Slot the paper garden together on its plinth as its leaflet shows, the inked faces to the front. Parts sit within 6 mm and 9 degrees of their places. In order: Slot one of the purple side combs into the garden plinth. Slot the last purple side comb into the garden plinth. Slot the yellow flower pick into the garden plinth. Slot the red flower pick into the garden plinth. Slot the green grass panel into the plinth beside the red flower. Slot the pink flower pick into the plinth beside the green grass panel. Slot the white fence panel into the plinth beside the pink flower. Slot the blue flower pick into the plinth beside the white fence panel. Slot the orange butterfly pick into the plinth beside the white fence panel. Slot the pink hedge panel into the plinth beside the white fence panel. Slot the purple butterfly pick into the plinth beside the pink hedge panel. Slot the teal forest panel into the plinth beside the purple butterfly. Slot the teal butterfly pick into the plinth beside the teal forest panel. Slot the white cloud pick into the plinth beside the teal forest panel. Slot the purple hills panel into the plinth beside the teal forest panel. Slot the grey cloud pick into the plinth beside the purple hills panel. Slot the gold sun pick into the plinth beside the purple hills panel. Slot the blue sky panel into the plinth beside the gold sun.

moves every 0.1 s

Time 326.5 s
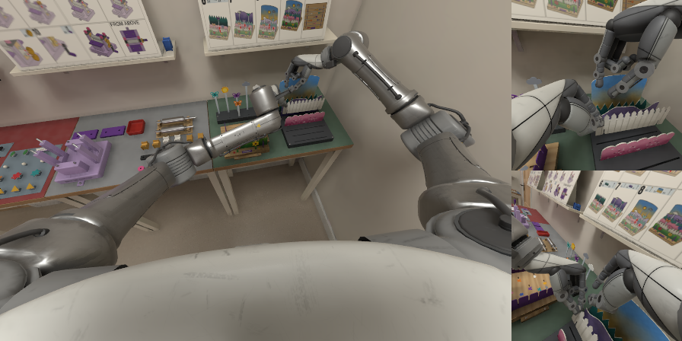C560 R536607413465594496430477568004t516536634i517565635m507547580r489543571e611582322 L531623408558578524526510404000t518453633i518442635m507452568r489454561e439603317

L463473479t505460476e462501497
L457482476500500500500t505460476e458505491
L455490474t505460476e457507486
L455495474500500500500t505460476i509543472e457507483
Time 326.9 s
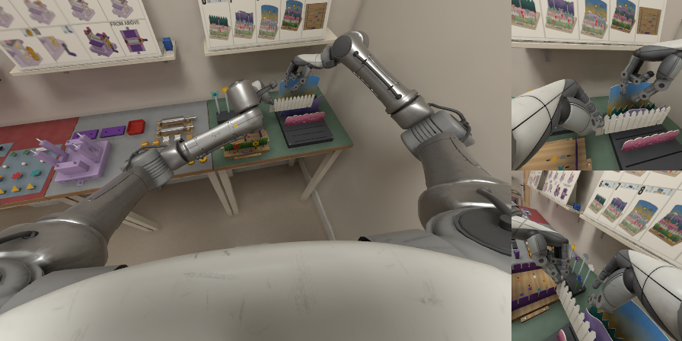C560 R536607413465594496430477568004t516536634i517565635m507547580r489543571e611582322 L514615399558578525527510404000t518453633i518442635m507451568r489453560e422605313

L454498474t505460476e456507480
L454500474t505460476e457506477
L453501474t505461476i509543471e457505474
L453502474t505461477e457503472
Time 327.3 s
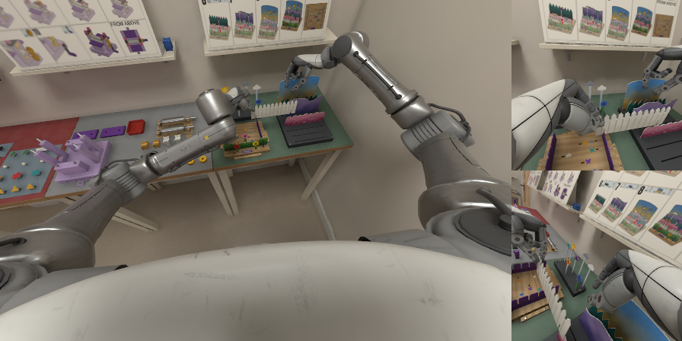C560 R536607413465594496430477568004t516536634i517565635m507547580r489543571e611582322 L495614388557578525527511404000t518453633i518442636m507451568r489453560e403608303

L453506473500500500500t505461476e458502469
L454509474t505461476e460502466
L457512476t505461476e464501465
L462514478t505461477e469500466
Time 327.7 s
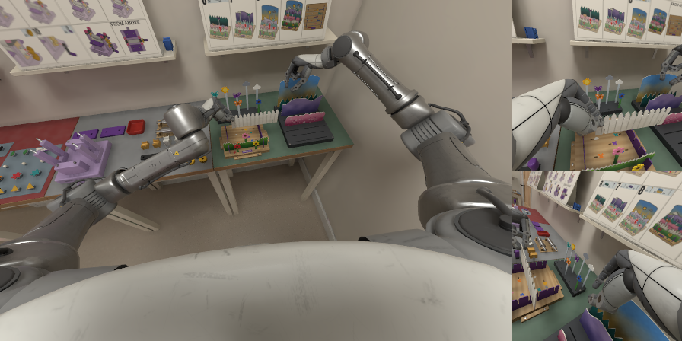C560 R536607413465594496430477568004t516536634i517565635m507547580r489543571e612582322 L476617378557578525527511404000t518453633i518442635m507451568r489453560e386609289

L471513483t505461477e477500473
L481510489t505461477e486500482
L491504494t505461477e494500492
L497501498t505461477e499499498
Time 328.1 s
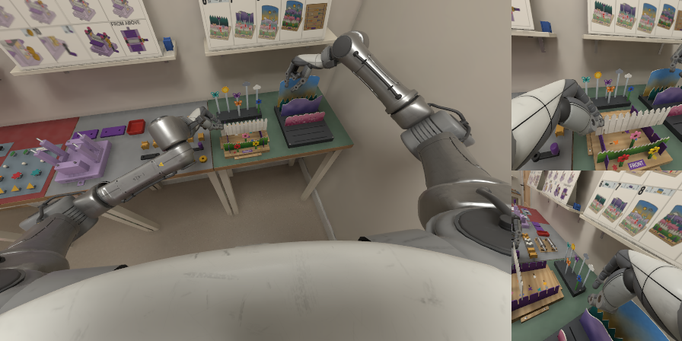C560 R536606413466594496430477568004t516536634i517565635m507547580r489543571e612582322 L467622373558578525527511404000t518453633i518442635m507451568r489453560e379610280

L500500499500499500500t505461477e500499501
Lt505461477e501500502
Lt505461477
Lt505461477
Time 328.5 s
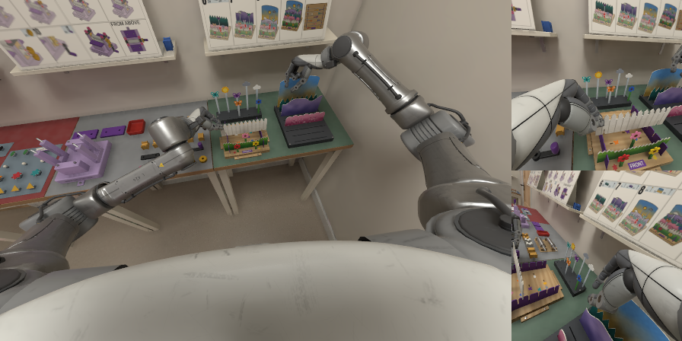C560 R536607413466594496430477568004t516536634i517565635m507547580r489543571e612582322 L467622373557578526528511405000t518453633i518442635m507451568r489453560e379610280

Lt505461477
Lt505461477
Lt505461477
Lt505461477
Lt505461477i510543471
Lt505461477
Lt505461477
Lt505461477
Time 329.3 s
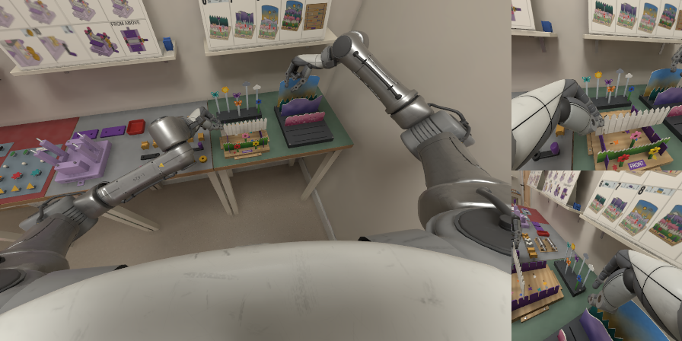C560 R536607413466594496430477568004t516536634i517565635m507547580r489543571e612582322 L467622373557578526528511405000t518453633i518442635m507451568r489453560e379610280

L501501498t505461477
L501504496501501500500t505461477
L501506495502501501500t505461477
L500507495503501501500t505461477
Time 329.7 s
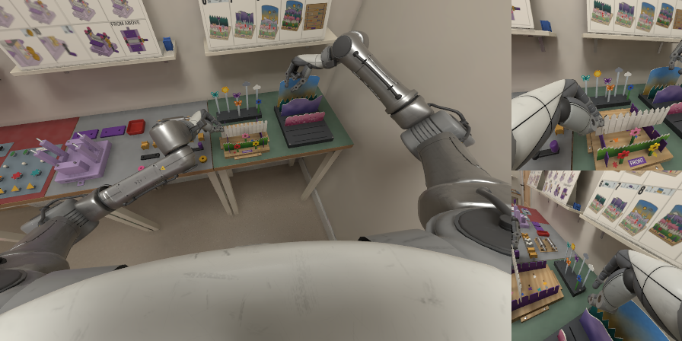C560 R536607413466594496430477568004t516536634i517565635m507547580r489543571e612582322 L467624372557578526527513405000t518453633i518442635m507451568r489453560e379611279

L500505496t505461477
L500502497t505461477
Lt504461477i510544470
Lt504461477
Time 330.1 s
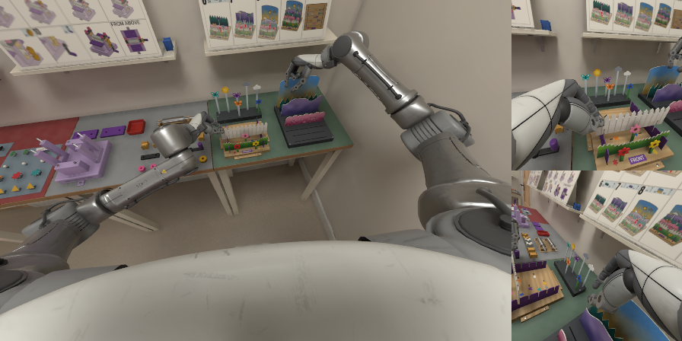C560 R536607413466594496430477568004t516536634i517565635m507547580r489543571e612582322 L467625371557578527526514405000t518453633i518442635m507451568r489453560e380612277

Lt504461477
Lt504462477
L500499499500500501500t504462477
Lt504462477
Lt504462477
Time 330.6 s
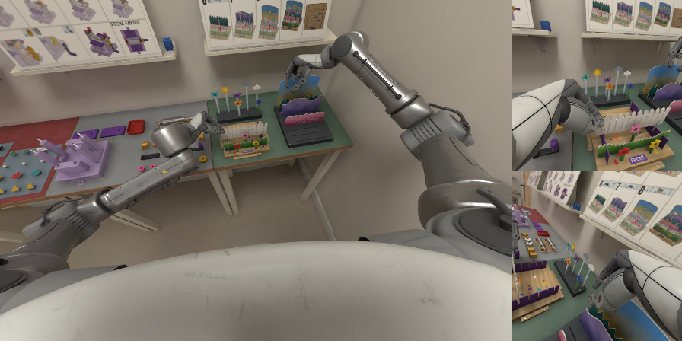C560 R536607413466594496430477568004t516536634i517565635m507547580r489543571e612582322 L467625371556578527526514405000t518453633i518442635m507451568r489453560e380612277

L500501499t504462477
L500504499t504462477
L500507499501500500500t504462477
L500508498t504462477
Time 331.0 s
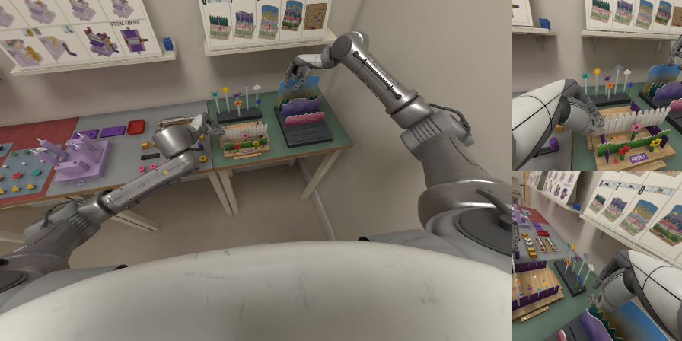C560 R536607413466594496430477568004t516536634i517565635m507547580r489543571e612582322 L467627371556578527526514405000t518453633i518442635m507451568r489453560e380613276

L499510498t504462477
L499511499500500499500t504462477
L499511499t504462478
L499510499t504462478
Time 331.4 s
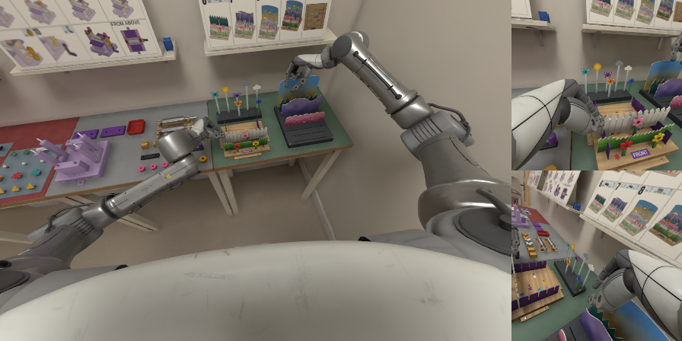C560 R536607413466594496430477568004t516536634i517565635m507547580r489543571e612582322 L467632371557578527526514405000t518453633i518442635m507451568r489453560e381616274

L499507499t504462478
L500503499t504462478
Lt504462478
Lt504462478
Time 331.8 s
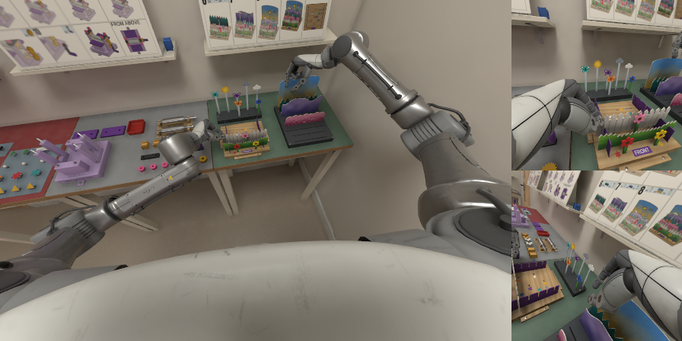C560 R536607413466594496430477568004t516536634i517565635m507547580r489543571e612582322 L467634371557578527526514405000t518453633i518442635m507451568r489453560e382617273

Lt504462478
Lt504462478
Lt504462478
L500501499t504462478
L500504499t504462478
L499507499t504462478
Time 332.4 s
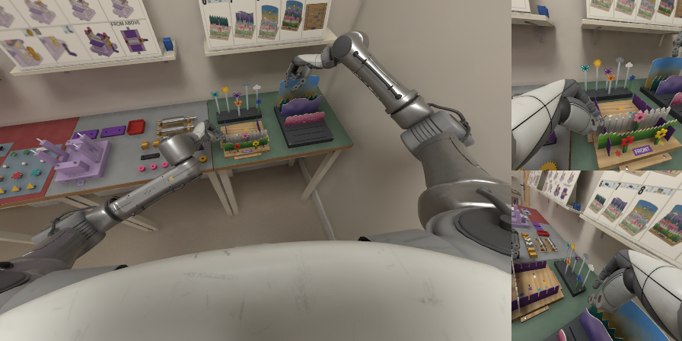C560 R536607413466594496430477568004t516536634i517565635m507547580r489543571e611582322 L467635371557578527526514405000t518453633i518442635m507451568r489453560e382617272

L499507499t504462478
L500505499t504462478e500500500
L500502499t504462478
Lt504462478
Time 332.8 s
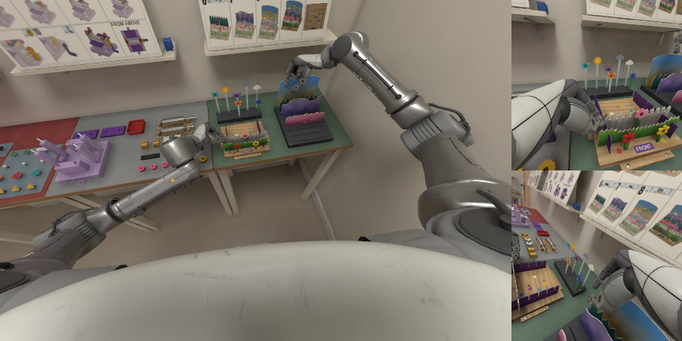C560 R536607413466594496430477568004t516536634i517565635m507547580r489543571e611582322 L467638371557578527526514405000t518453633i518442635m507451568r489453560e382618272

Lt504462478
Lt504462478
Lt501479491i504525488
Lt500501500i500501500
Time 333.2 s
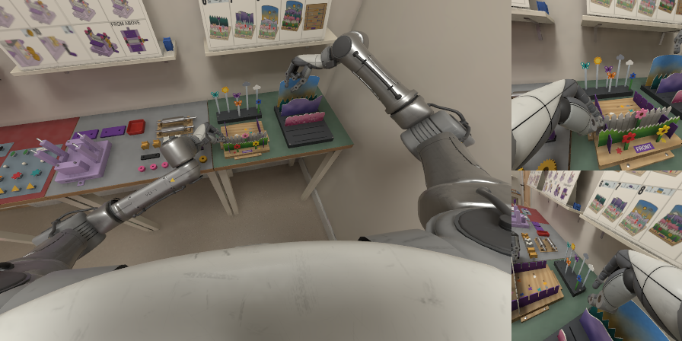C560 R536607413466594496430477568004t516536634i517565635m507547580r489543571e611582322 L467638371557578527526514405000t518454634i519442636m507451568r489453560e382618272

Li499499500
Li499499500
Lt500499499
Lt500500499i500499499
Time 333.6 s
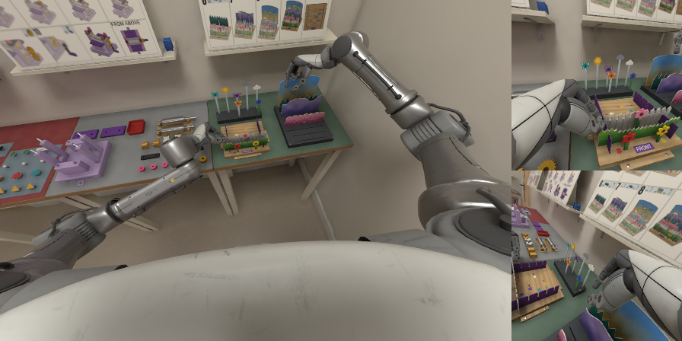C560 R536607413466594496430477568004t516536634i517565635m507547580r489543571e611582322 L467638371557578527526514405000t518456634i518440636m507451568r489453560e382618272

Lt499504499i499496499m500500501
Lt499508500i499493499m500499504r500502505
Lm500502507r500503507
Lt499504501i500498500m500501504r500503507
